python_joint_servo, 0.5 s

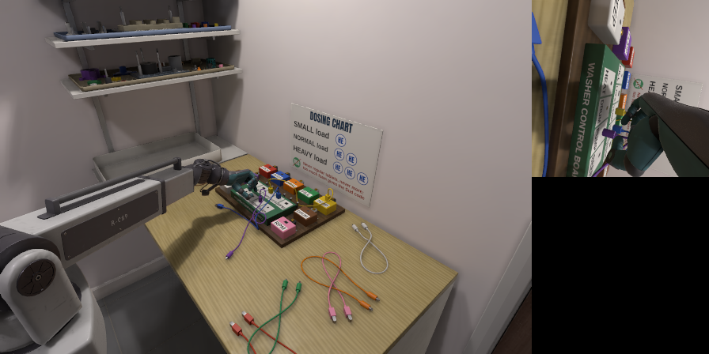R joints -26 77 129 -65 -49 17, 746 161 85, 32 -75 -58, 92 38 1, 7, tips 17 29 104, 18 67 105, 6 36 86, -8 32 78, -18 32 70. Torso joints 702. Base. Camera 123 -552 693, 60 63 -49, 71 -70 -3
arm.servo_j([-0.450, 1.341, 0.129, -1.132, -0.851, 0.304])
arm.gripper.move(0.007)
arm.move_thumb(0.017, 0.029, 0.104)
arm.move_index(0.018, 0.067, 0.105)
arm.move_middle(0.006, 0.036, 0.086)
arm.move_ring(-0.008, 0.032, 0.078)
arm.move_little(-0.018, 0.032, 0.070)
torso.move(0.702)
base.move(0.000, 0.000, 0.000)

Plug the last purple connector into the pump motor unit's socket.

arm.servo_j([-0.359, 1.431, 0.119, -0.628, -0.784, 0.079])
arm.move_thumb(0.017, 0.030, 0.104)
arm.move_ring(-0.008, 0.031, 0.077)
arm.move_little(-0.018, 0.033, 0.071)
